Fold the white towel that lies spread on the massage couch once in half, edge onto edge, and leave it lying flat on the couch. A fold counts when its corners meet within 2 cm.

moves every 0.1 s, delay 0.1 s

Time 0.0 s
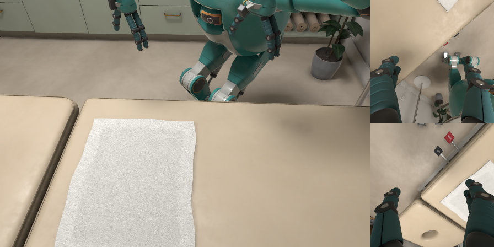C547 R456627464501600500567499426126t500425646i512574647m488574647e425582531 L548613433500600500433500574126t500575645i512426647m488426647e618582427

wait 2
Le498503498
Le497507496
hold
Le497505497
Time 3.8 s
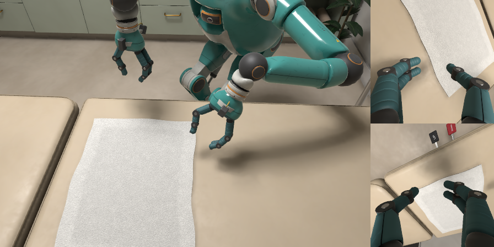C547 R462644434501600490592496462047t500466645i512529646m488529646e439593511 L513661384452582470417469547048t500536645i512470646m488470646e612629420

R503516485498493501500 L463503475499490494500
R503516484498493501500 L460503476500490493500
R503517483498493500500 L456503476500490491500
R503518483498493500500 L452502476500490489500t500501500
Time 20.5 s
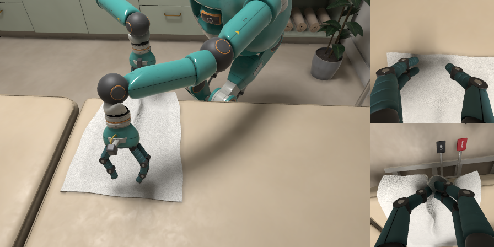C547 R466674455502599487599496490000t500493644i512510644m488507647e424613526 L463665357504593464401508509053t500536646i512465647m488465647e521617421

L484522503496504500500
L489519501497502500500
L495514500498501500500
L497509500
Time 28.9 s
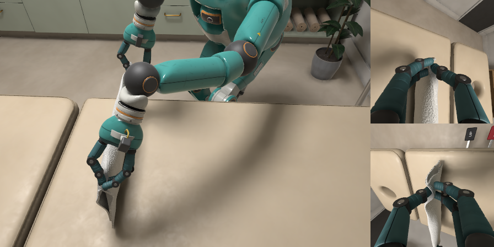C547 R460637433466593488594535499000t500493644i512509644m488507647e447588507 L458638335460575447412453500000t500504643i512495646m488488643e537613412

R495491483499499505500 L501491483499498506500i500526485
R497496491 L500496491499499503500
hold
L500500500
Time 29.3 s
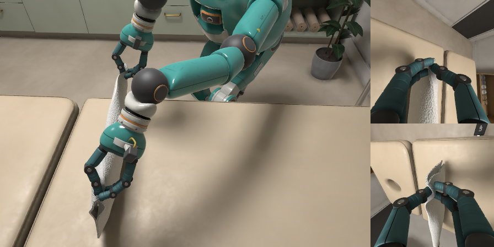C547 R458634425460591488591540501000t500493644i512509644m488507647e455587502 L459633327455570445417445498000t500504643i512495646m488488643e535610413

hold
hold
hold
hold
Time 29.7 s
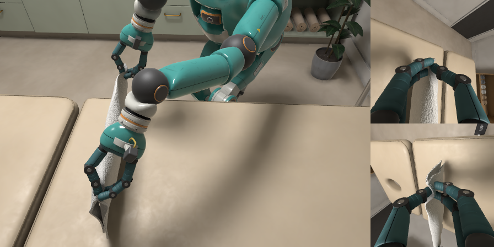C547 R458634425460591487591541501000t500493644i512509644m488507647e455587503 L459633327455570445417445499000t500504643i512495646m488488643e535610413

hold
hold
hold
hold
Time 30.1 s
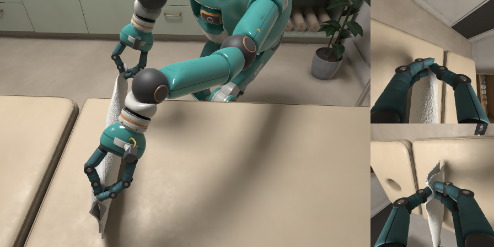C547 R458634425460591487591541501000t500493644i512509644m488507647e455587503 L459633327455570445417445499000t500504643i512495646m488488643e535610413

R500499500
hold
hold
hold
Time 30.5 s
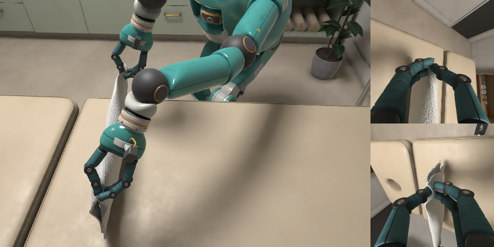C547 R458633425460591487591541501000t500493644i512509644m488507647e455586503 L459633327455570445417445499000t500504643i512495646m488488643e535610413

hold
hold
hold
hold
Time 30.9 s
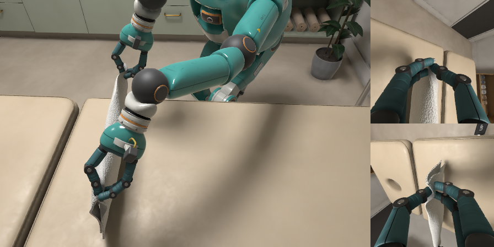C547 R458633425460591487591541501000t500493644i512509644m488507647e455586503 L459633327455570445417445499000t500504643i512495646m488488643e535610413

hold
hold
hold
hold
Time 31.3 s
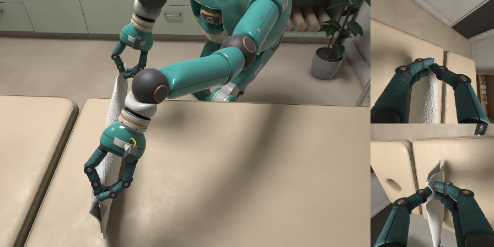C547 R458633425460591487591541501000t500493644i512509644m488507647e455586503 L459633327455570445417445499000t500504643i512495646m488488643e535610413

hold
hold
hold
hold
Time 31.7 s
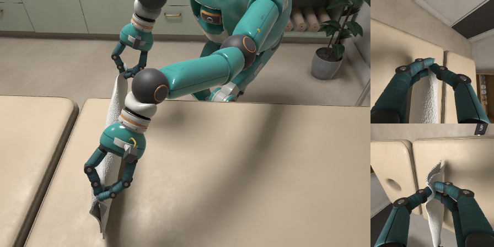C547 R458633425460591487591541501000t500493644i512509644m488507647e455586503 L459633327455570445417445499000t500504643i512495646m488488643e535610413

hold
hold
hold
hold
R501501500 L501501500
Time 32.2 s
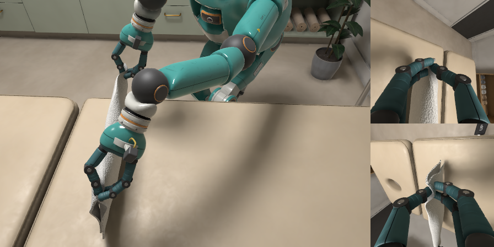C547 R458633425460591487591541501000t500493644i512509644m488507647e455586503 L459633327455570445417445499000t500504643i512495646m488488643e535610413

R508504501500499501500 L508504499
R517509501 L517509498501500499500
R527515501500499502500 L528516498
R534520501500500502500 L534522499501500498500
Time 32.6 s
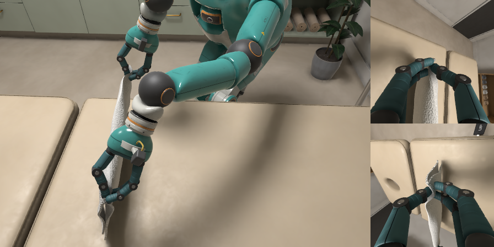C547 R463636426459590487591542501000t500493644i512509644m488507647e456587502 L464636327455571445416446498000t500504643i512495646m488488643e539612411

R537524500500500502500e518508490 L537526499500499498500e539526492
R536527500500500502500 L535527500500499498500
R535528500500500502500 L535529500500500498500
R535529500500500502500 L535529500500500498500
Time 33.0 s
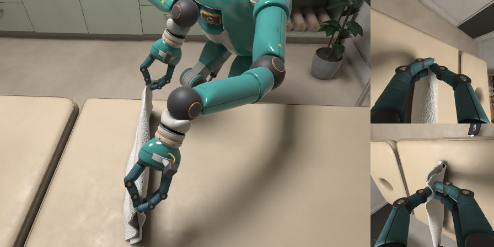C547 R478647426456589487589545502000t500493644i512509644m488507647e463591498 L479647327458572444414448497000t500504643i512495646m488488643e555622408

R534529500500500502500 L534530500500500498500
R534530500500500502500 L533530500500500498500
R533530499499500502500 L533530500500500498500
R533529499499499502500 L533530500499499498500
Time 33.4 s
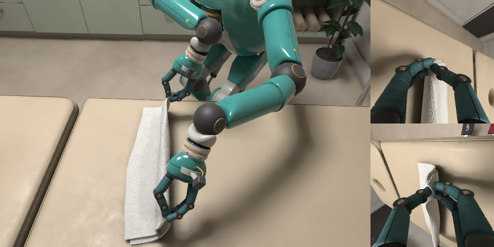C547 R493659426453587487588548501000t500493644i512509644m488507647e474599494 L494659327460573444413451498000t500504643i512495646m488488643e571628408

R530527500 L530528501
R526524500500500501500 L526525500500500499500
R521519500500500502500 L521520500500500498500t500474483
R515514500 L515514500
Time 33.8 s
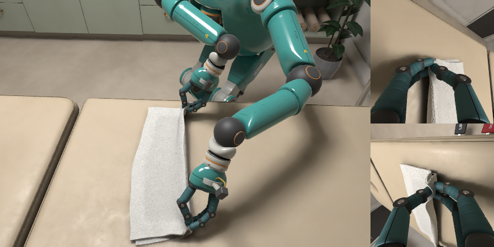C547 R505671427451586487587549501000t500493644i512509644m488507647e486607492 L506670327462573443412453498000t500504643i512495646m488488643e583632410

R508507500 L508507500i500527485
Lm500516493
Lt500474482
hold
hold
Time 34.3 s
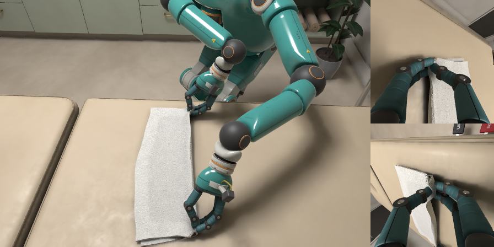C547 R508673427450586486586550501000t500493644i512509644m488507647e491609492 L509673327463573443411454498000t500504643i512495647m488488643e586632411

hold
Ri500484492m500473485
Rt500518488i500492496m500485491 Lt500486491i500515492m500507497
R500499500t500493498i500510501m500508498 L500499500t500510500i500491499m500491502
R500497500t500475501i500522503m500524500 L500497500t500528502i500475500m500480503
R502496500t500472502i500525503m500527500 L502495500t500532503i500472500m500478503
R505494500t500476502m500523501 L505494500i500474500m500482502
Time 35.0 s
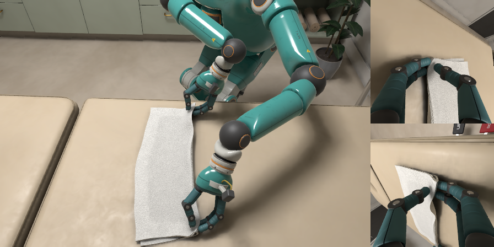C547 R508672427450586486586550501022t500481644i512521646m488518646e491609492 L509672327463573443411454498021t500518644i512483646m488478646e586632411

R510490500500500499500t500490500i500508500m500511500e507491500 L510490500t500510501i500488500m500492501
R514484501t500498500i500502500m500503500 L514486501500500499500i500497500m500498500
R516478503500500497500 L517478502500500497500t500499500
R516472504500500495500 L518472504500500495500
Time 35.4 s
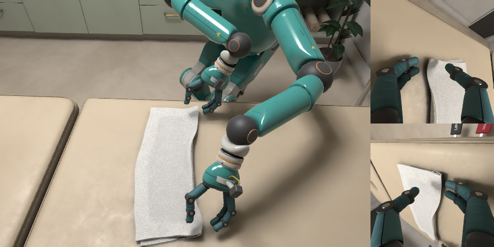C547 R513667427452586486587549502052t500465645i512534646m488534646e493606492 L514667328464574443411455498052t500535646i512466646m488466647e590629411

R512467505500501494500 L516467505500500494500
R510465506500500494500 L513465505500499494500
R506466505500500494500 L509465504500499494500
R503470504500500495500 L506470504500500495500
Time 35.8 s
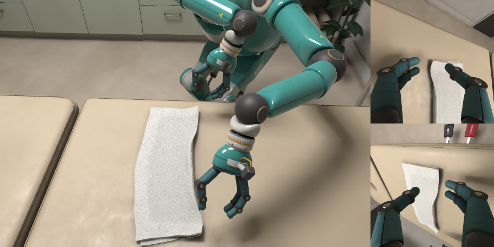C547 R518653429459590486591541502051t500466645i512533646m488534646e491598493 L520653330471576442407462497050t500534645i512467647m488467646e595620411

R501480503 L503480502500500497500
R501488501500500499500 L501489501500500498500
L500495500
R500499500
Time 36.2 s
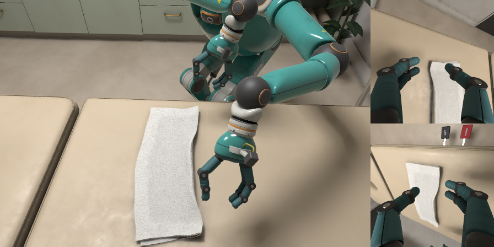C547 R518645430463592486593538501051t500466645i512533646m488534646e489594493 L521645331474577442406466497050t500534645i512467647m488467646e594615410

hold
hold
hold
hold
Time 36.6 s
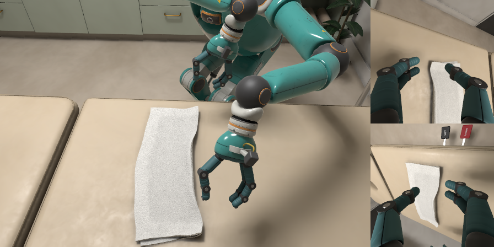C547 R518645431463592486593538501051t500466645i512533646m488534646e489593493 L521645331474577442406466497050t500534645i512467647m488467646e594614410

hold
hold
hold
hold
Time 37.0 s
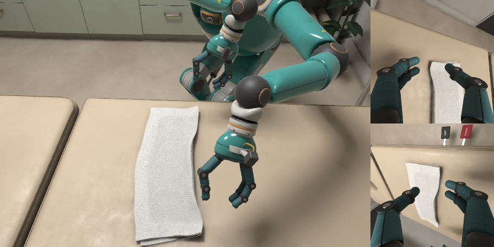C547 R518645430463592486593538501051t500466645i512533646m488534646e489593493 L521645331474577442406466497050t500534645i512467647m488467646e594614410

done
